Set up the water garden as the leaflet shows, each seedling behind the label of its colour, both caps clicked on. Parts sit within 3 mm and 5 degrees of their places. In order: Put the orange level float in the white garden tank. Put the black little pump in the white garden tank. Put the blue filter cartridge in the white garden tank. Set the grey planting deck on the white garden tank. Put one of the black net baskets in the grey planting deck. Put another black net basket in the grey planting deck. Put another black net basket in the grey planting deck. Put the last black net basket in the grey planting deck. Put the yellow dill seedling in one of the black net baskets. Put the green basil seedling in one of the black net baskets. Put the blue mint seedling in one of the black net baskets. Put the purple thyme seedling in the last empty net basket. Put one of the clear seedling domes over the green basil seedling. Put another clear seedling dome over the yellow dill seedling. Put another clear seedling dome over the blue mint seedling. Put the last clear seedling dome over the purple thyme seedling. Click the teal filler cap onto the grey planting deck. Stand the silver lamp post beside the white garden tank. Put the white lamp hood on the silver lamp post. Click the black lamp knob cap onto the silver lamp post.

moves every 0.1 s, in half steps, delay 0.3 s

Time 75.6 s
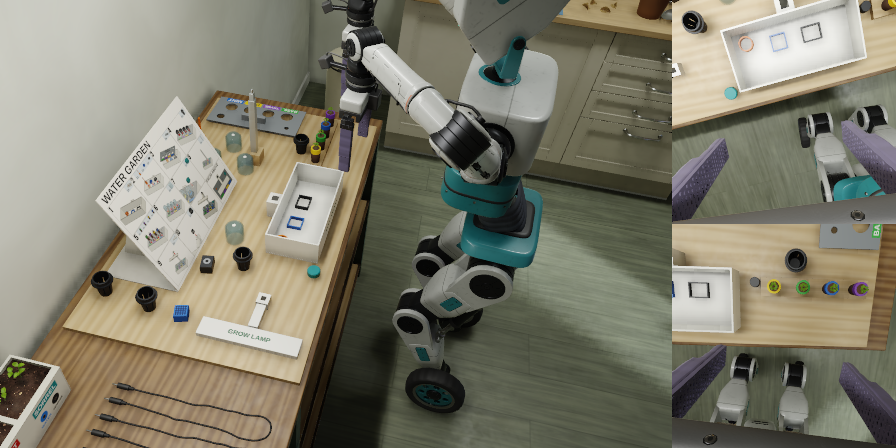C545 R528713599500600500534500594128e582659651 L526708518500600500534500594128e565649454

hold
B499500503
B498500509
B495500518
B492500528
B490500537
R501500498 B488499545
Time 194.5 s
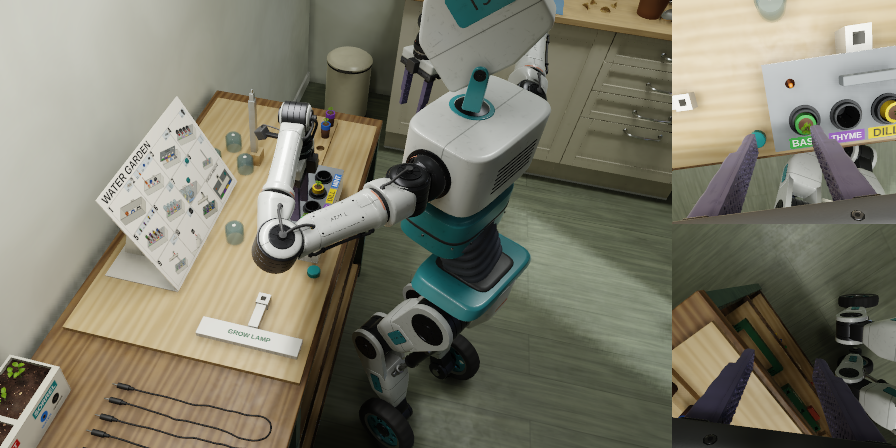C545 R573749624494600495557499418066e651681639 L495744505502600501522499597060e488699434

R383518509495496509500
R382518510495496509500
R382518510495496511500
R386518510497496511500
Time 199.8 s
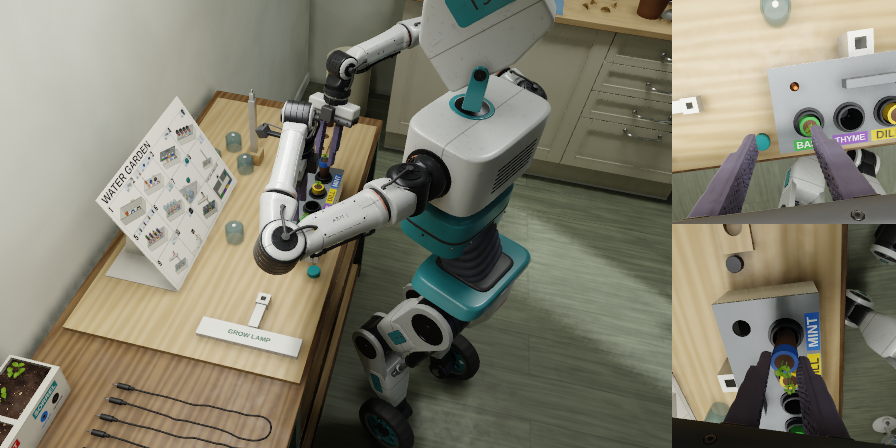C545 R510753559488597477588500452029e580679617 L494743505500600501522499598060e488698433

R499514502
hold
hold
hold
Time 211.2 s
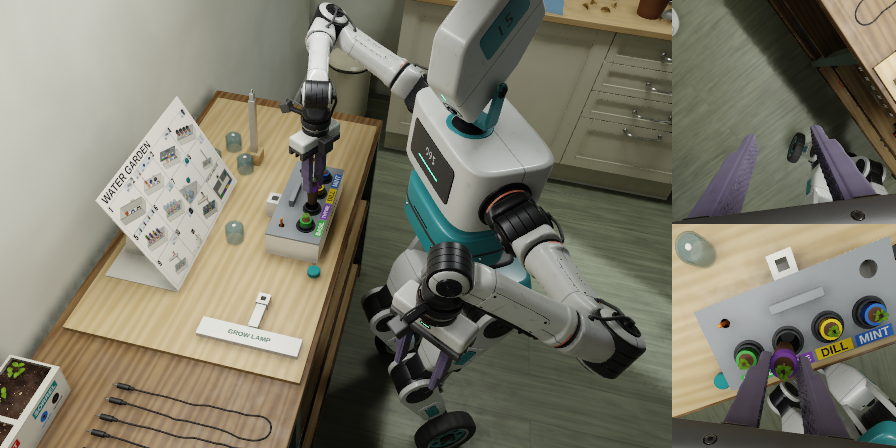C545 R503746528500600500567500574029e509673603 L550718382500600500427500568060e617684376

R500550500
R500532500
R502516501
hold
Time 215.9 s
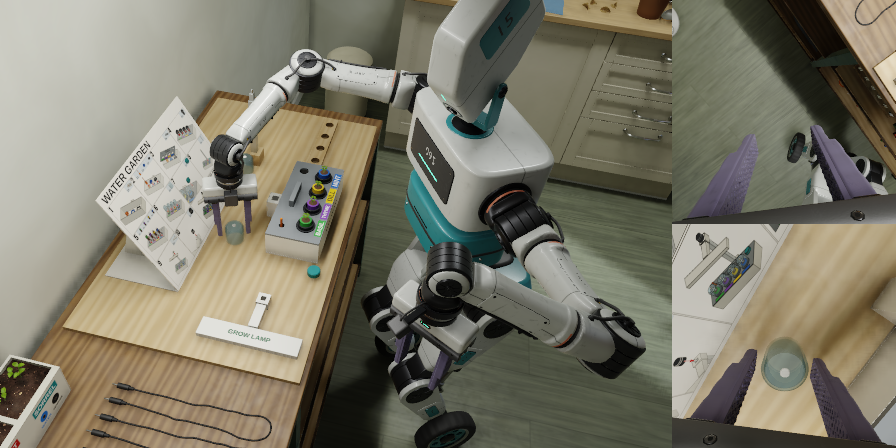C545 R453778517500600500598500518050e496692576 L550718382500600500427500568060e617684376

R520464498500492500500
R541428496500484500500
R560404495500476500500
R573398495500472500500
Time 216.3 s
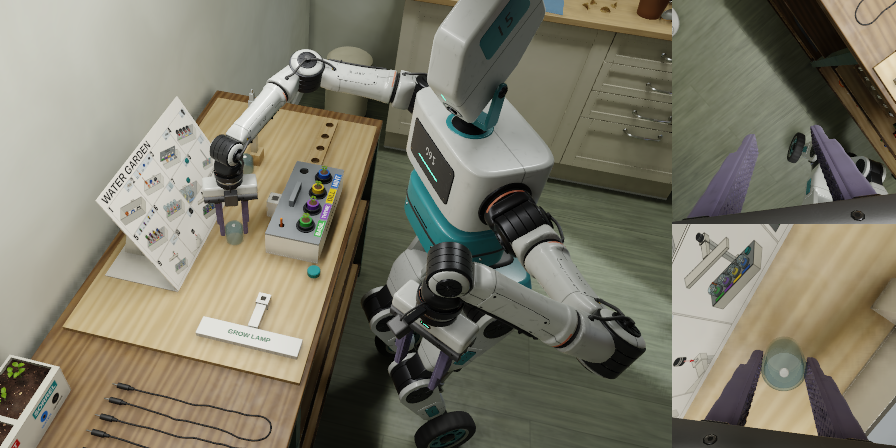C545 R453778517500600500598500519047e496692576 L550718382500600500427500568060e617684376

R581404495500468500500e520444529
R590418494501466498500e522450525
R607444490501460498500
R620470490501454498500
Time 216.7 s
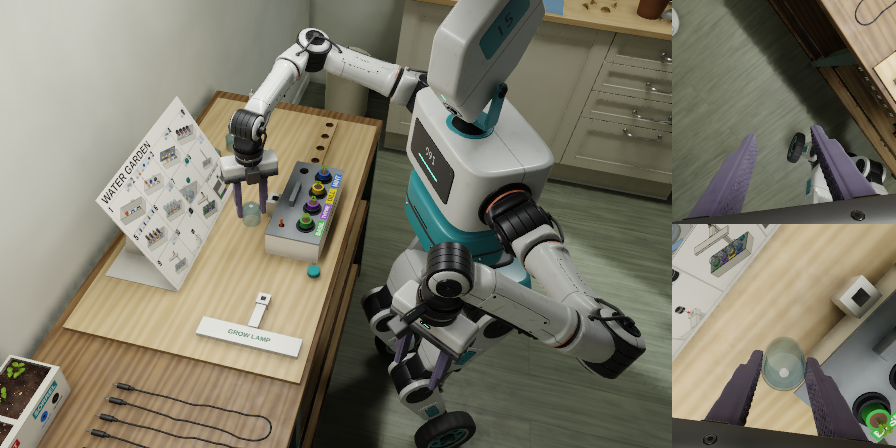C545 R467756516499600499593501537047e499681583 L550718382500600500427500568060e617684376

R609488491501456498500
R590498494501464498500
R551504497501480498500
R517502499
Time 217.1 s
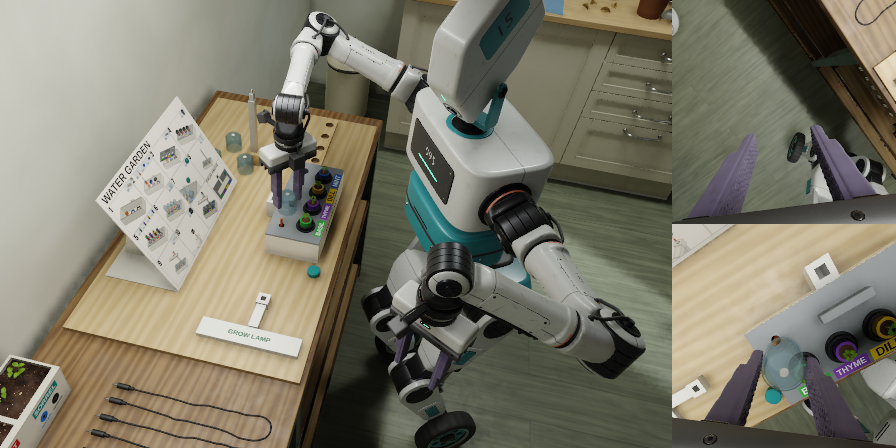C545 R491746514499600499577501564047e503673588 L550718382500600500427500568060e617684376

hold
hold
R499522498501500496500e495504494
R499542498
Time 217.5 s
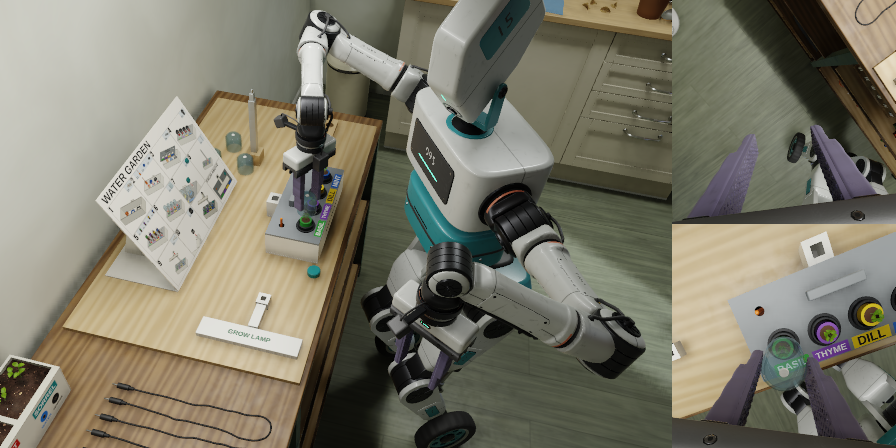C545 R500746514499600500568501573047e504672589 L550718382500600500427500568060e617684376

R498548499
R500544500
R500534500
R500524500
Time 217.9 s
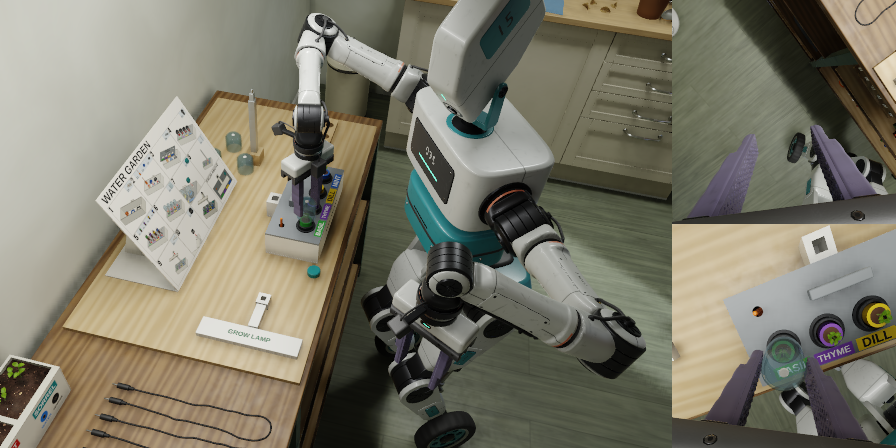C545 R500752513501600500568499573047e503673588 L550718382500600500427500568060e617684376

hold
R500504500
hold
hold
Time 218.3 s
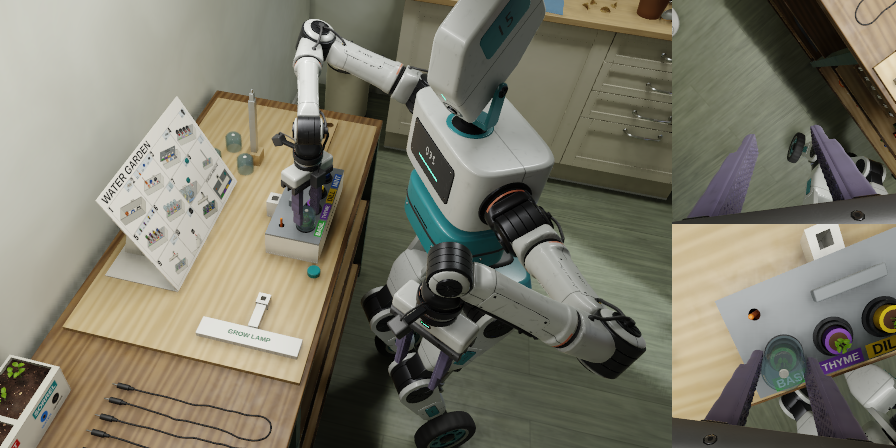C545 R500759513501600500568499573047e501677587 L550718382500600500427500568060e617684376

R500500500500500500517
hold
hold
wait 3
R500496500
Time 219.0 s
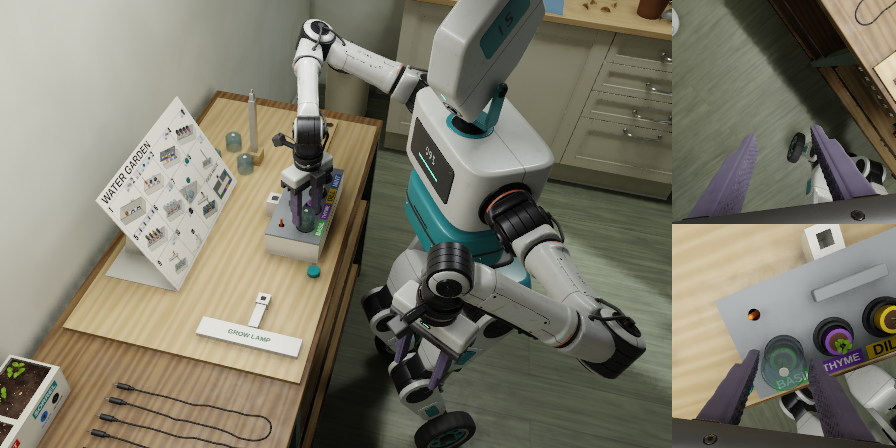C545 R500759513501600500568499573064e501677587 L550718382500600500427500568060e617684376

R500472500
R498450499
R498456499
R500476500499500502460
R502490501500500500460
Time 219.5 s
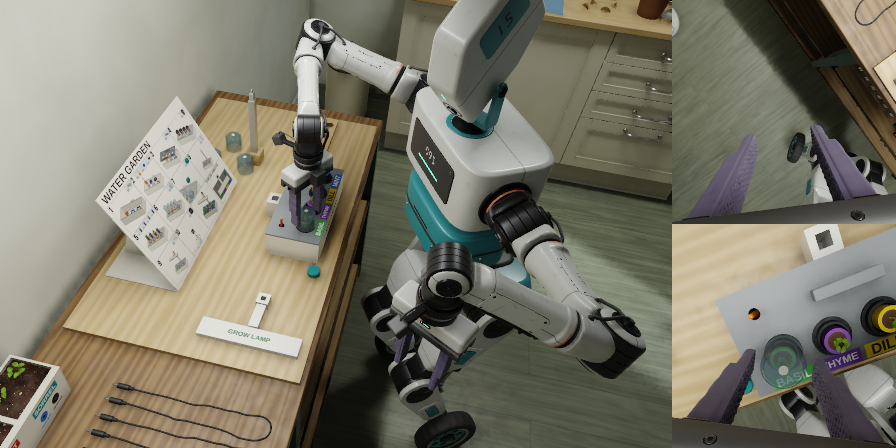C545 R500756513501600500568499573064e502676587 L550718382500600500427500568060e617684376

R500494500502500501460
R500498500502500501462
R500500500500500500500
R500506500
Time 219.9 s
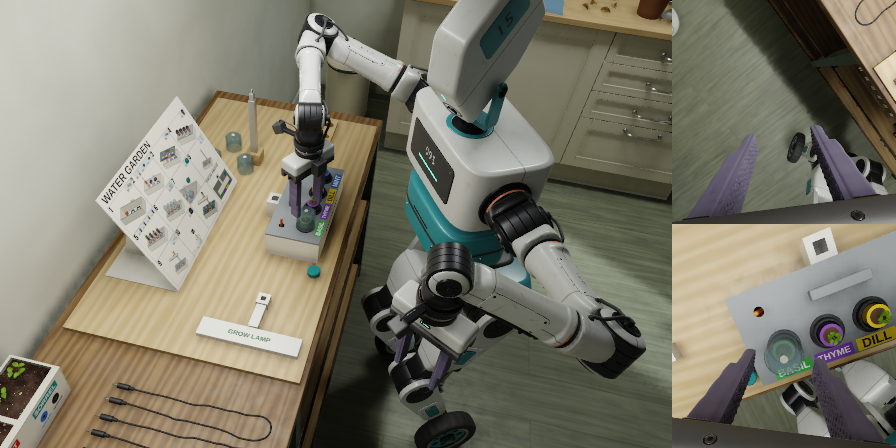C545 R500750513500600500568500573058e503674588 L550718382500600500427500568060e617684376

R500510500
R500516500e501500498
R500522500
R500524500
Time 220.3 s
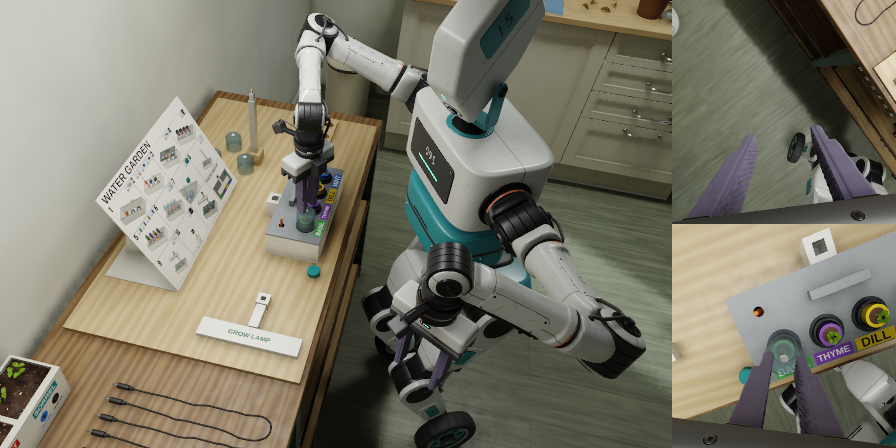C545 R500750513500600500568500573024e503674588 L550718382500600500427500568060e617684376

R500522500
R500520500
hold
hold
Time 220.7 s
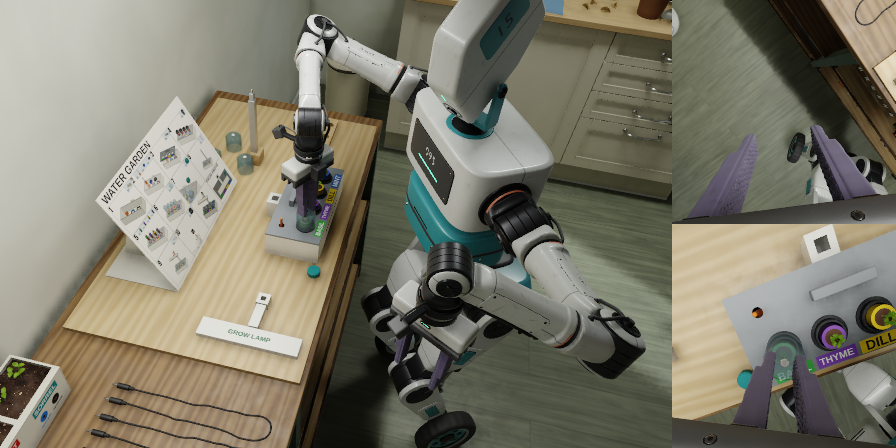C545 R500753513500600500568500573020e502674587 L550718382500600500427500568060e617684376

R500494500
R494474505500502500540
R473470536503514503540
R453484572505526506540
R438504594507532506540e524504566
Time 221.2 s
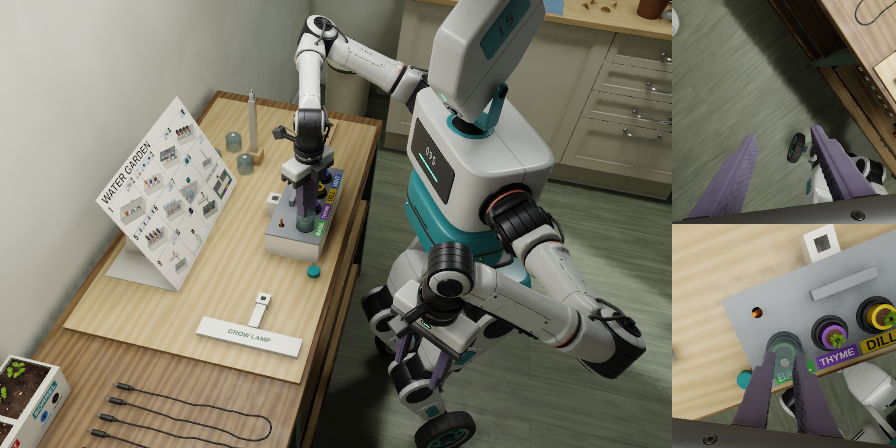C545 R500753513500600500568499573020e502675587 L550718382500600500427500568060e617684376

R434516601508536507540e524508559
R432520603510536507524e523516557
R433524605511536505500e520520550
R435526606511536505500e519520541
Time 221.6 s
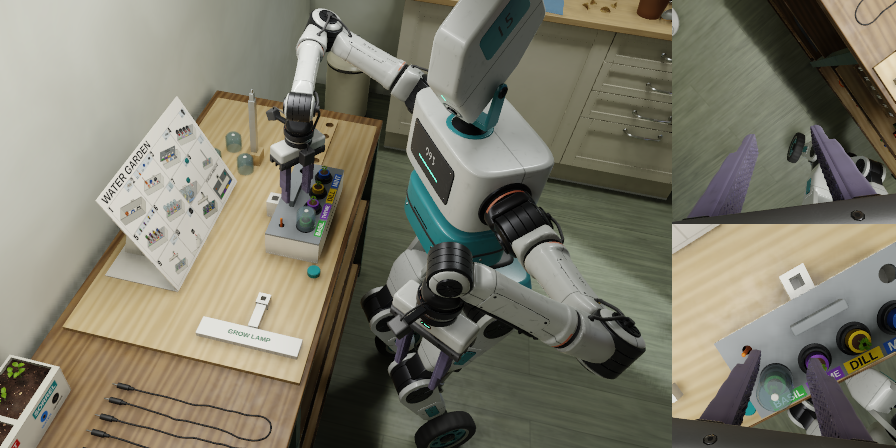C545 R491750527498600503579500561060e506674598 L550718382500600500427500568060e617684376

R435526604511536505500e515516532
R436528602511536503500
R436528602511536503500
R436530602511534503500
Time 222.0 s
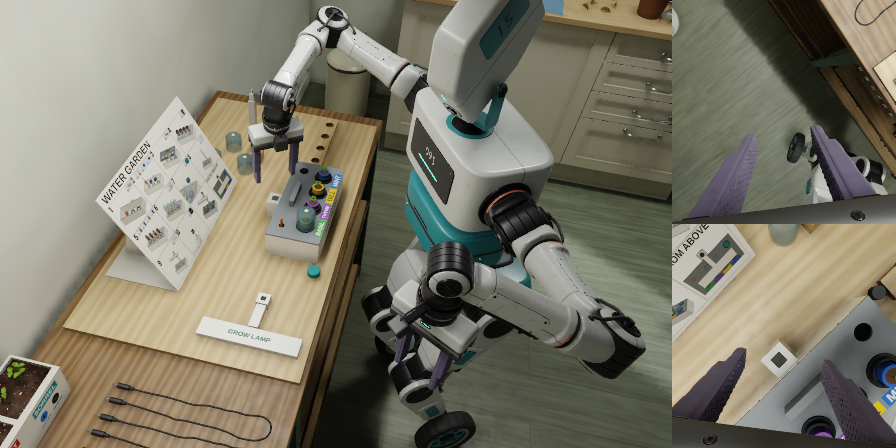C545 R476755550496599512593500537084e511678609 L550718382500600500427500568060e617684376

R439528599512534502500
R447524584510530501500
R458518565508522502500
R475510534504512501500
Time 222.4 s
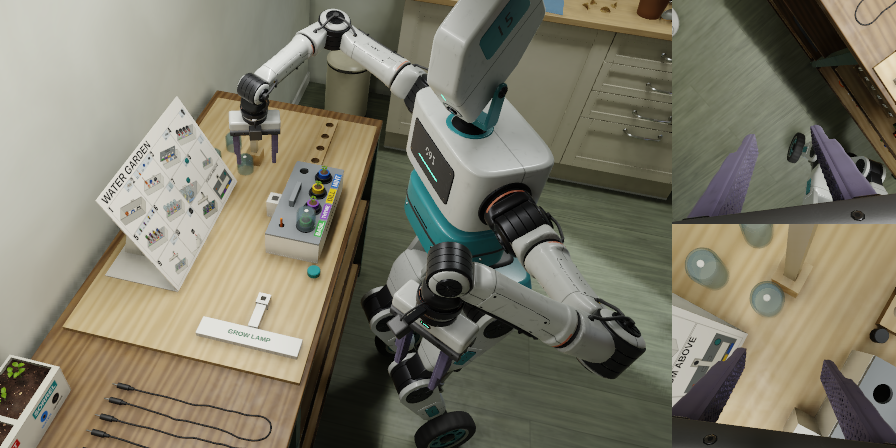C545 R462761573498598520600500510084e513683614 L550718382500600500427500568060e617684376

R491502510
hold
hold
R499530502501500502500
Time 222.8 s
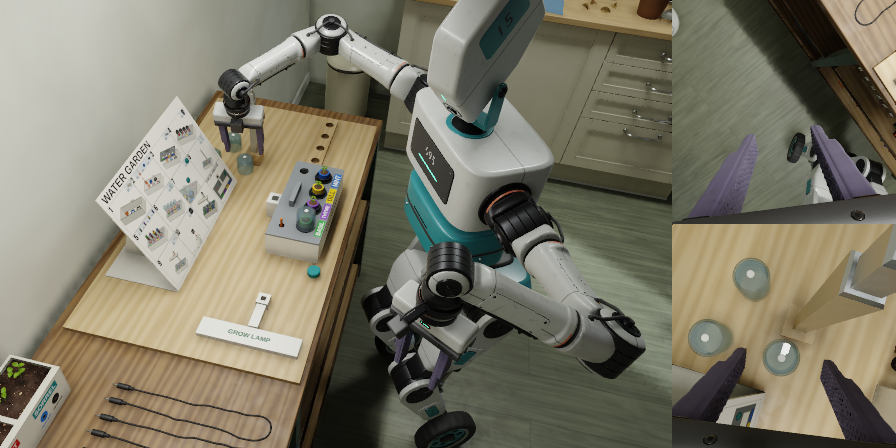C545 R453765587503597525600499492084e511686613 L550718382500600500427500568060e617684376

R499558502e495512496
R501558502
R500542500
R500524500
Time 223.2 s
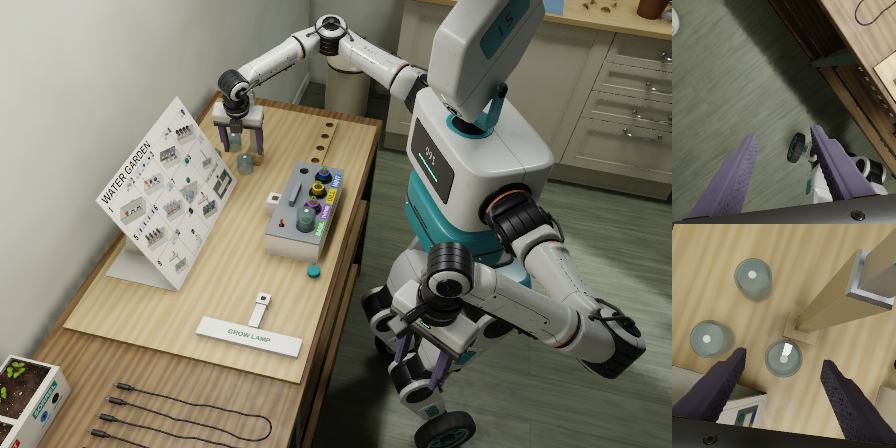C545 R453768587502597526600500492084e511687612 L550718382500600500427500568060e617684376

hold
hold
R501500498500500500461
R500500500
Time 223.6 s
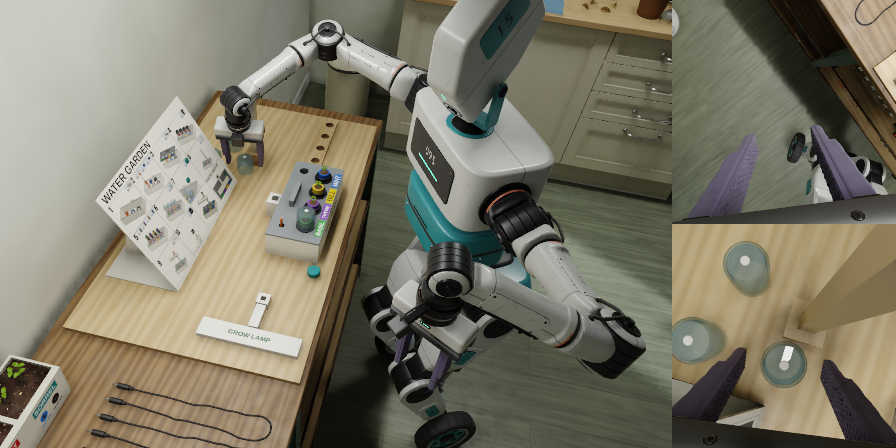C545 R453778588502596526600500492084e510689611 L550718382500600500427500568060e617684376

hold
hold
hold
hold
hold
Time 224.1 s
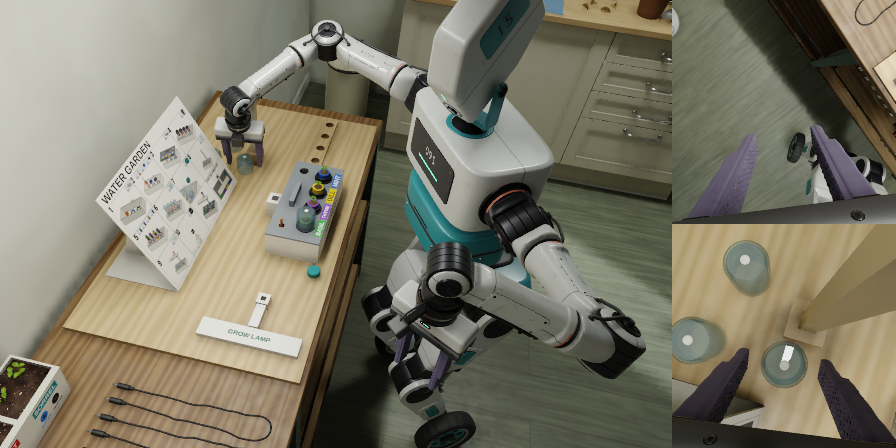C545 R453778588502596526600500492068e510689611 L550718382500600500427500568060e617684376

hold
R501464498
R506432495500498500500
R525428480500494500500
R546442464500490500500
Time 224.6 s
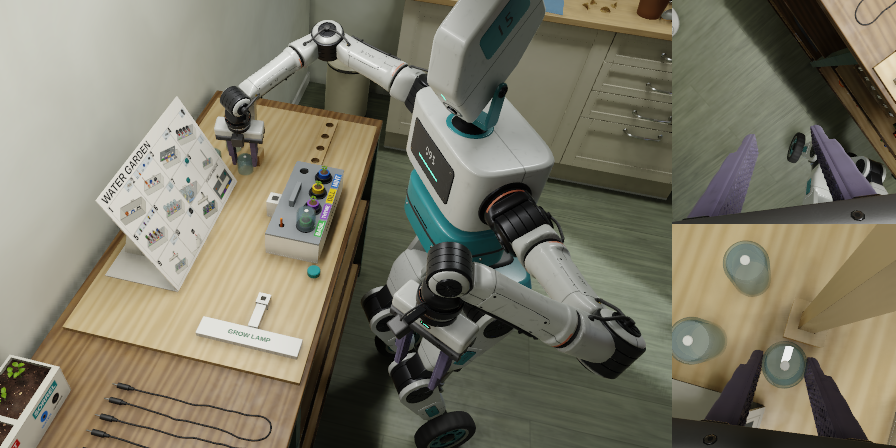C545 R453778588502596526600500492047e510689611 L550718382500600500427500568060e617684376

R569452445500486500500
R585456434500484500500e516474509
R593458428501482498500
R593458428501482498500
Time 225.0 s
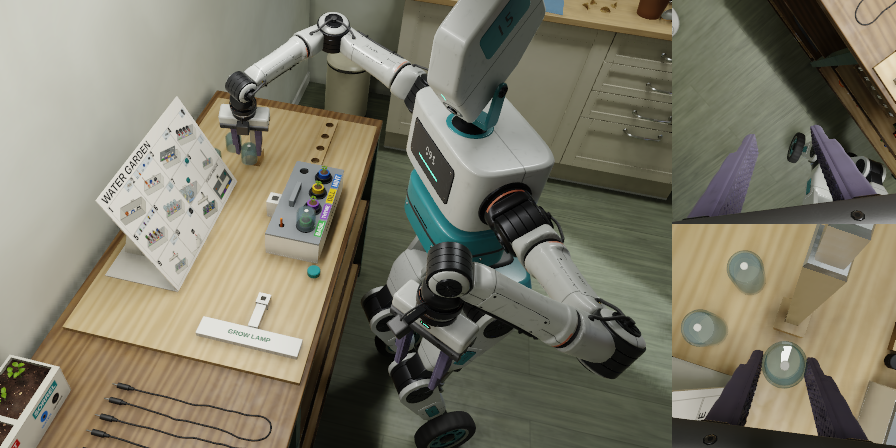C545 R458763583500597526600501496047e513684615 L550718382500600500427500568060e617684376

R593460428501482498500
R593460426499482498500
R596464424499482498500e488460463
R594470424501482498500
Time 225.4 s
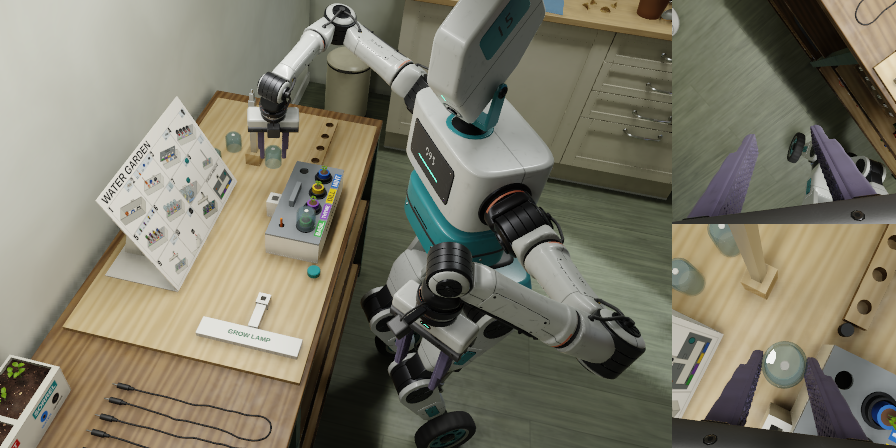C545 R478754568496596526599502510047e516679616 L550718382500600500427500568060e617684376

R583484433501486498500
R566498447499488496500
R538504470
hold
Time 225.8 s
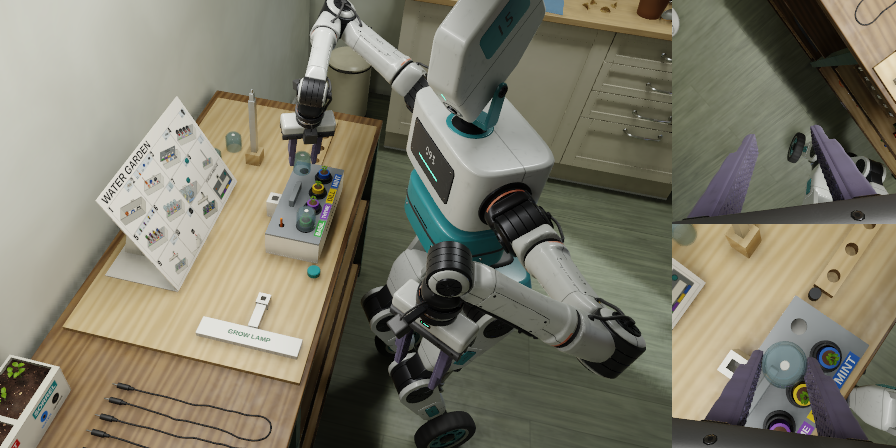C545 R498746552492596526597502524047e514671608 L550718382500600500427500568060e617684376

hold
hold
hold
R501520498
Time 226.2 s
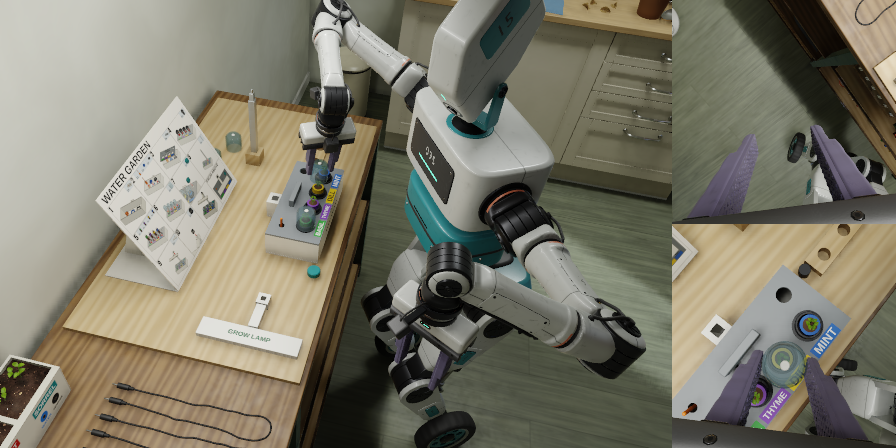C545 R507745545492596526596501529047e511668602 L550718382500600500427500568060e617684376

R501542498
R500548500e491514495
R500542500
R500532500
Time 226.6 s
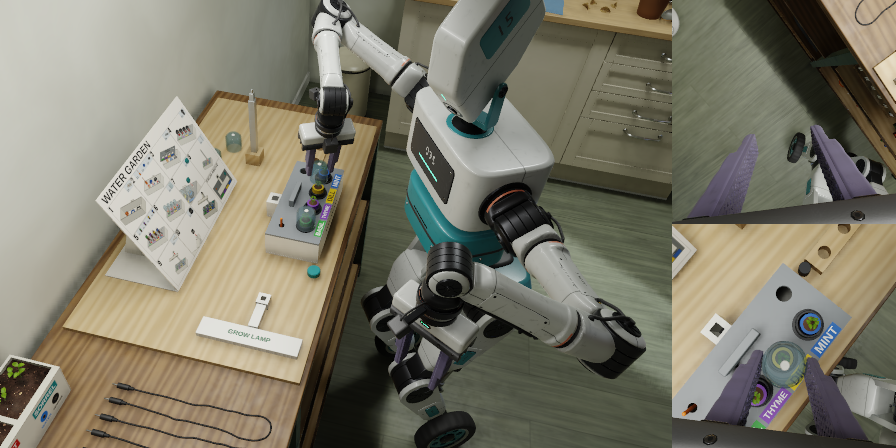C545 R507747545492596525596500529047e510669602 L550718382500600500427500568060e617684376

R500524500
hold
R500508500
hold
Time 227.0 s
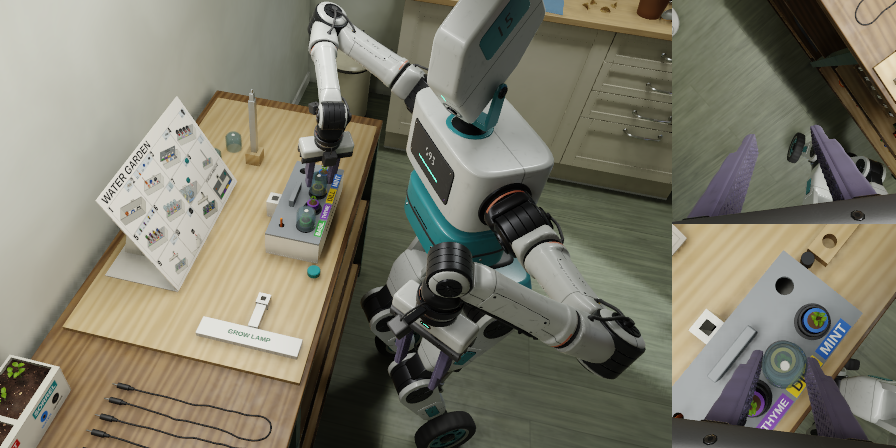C545 R507756544492596525596500529048e508672600 L550718382500600500427500568060e617684376

hold
R500504500
R501500498498500499516
hold
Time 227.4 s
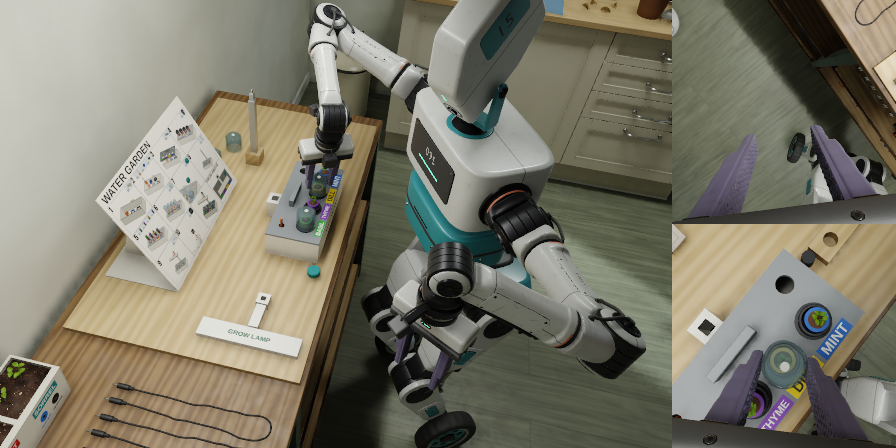C545 R507757545492596526596500529048e508672600 L550718382500600500427500568060e617684376

hold
hold
hold
hold
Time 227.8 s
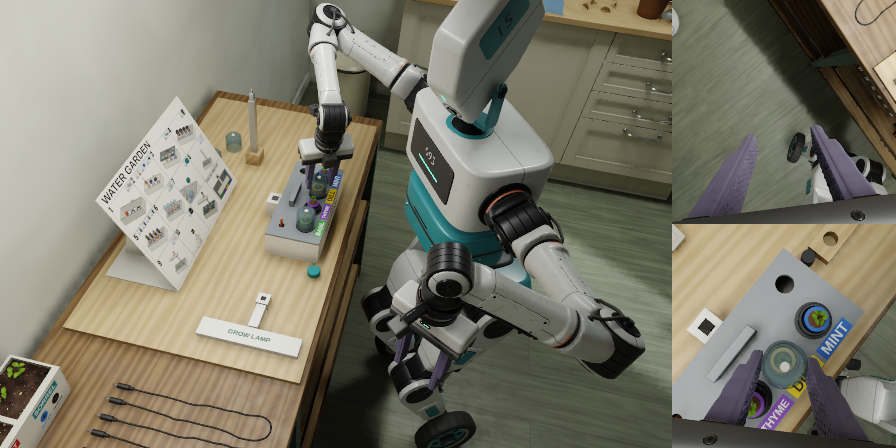C545 R507757544492596525596500529048e508672600 L550718382500600500427500568060e617684376

R500494500
R500472500
R500450500496500499500
R499460502483500493500
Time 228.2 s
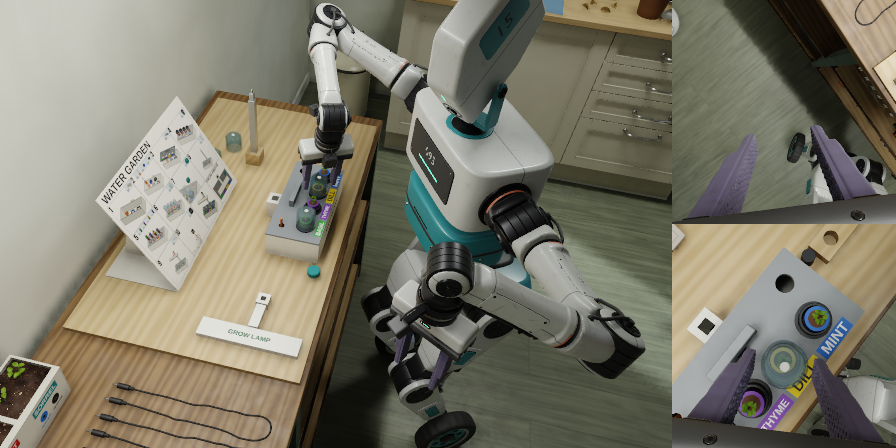C545 R507757544492597525596500529064e508673600 L550718382500600500427500568060e617684376

R499484502468500488460
R499500504466500490460
R499504502473500492460
R501500498487500496460
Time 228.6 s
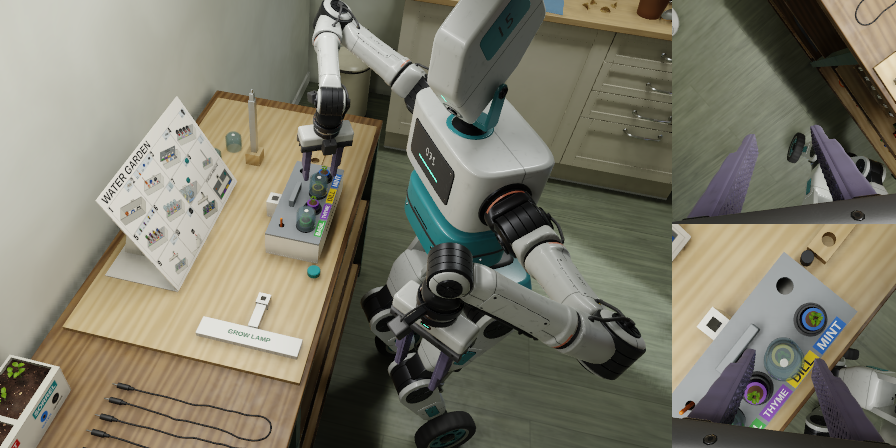C545 R507749544495599516596500529064e512672606 L550718382500600500427500568060e617684376

hold
R500498500
R499502502
R500514500e500496500
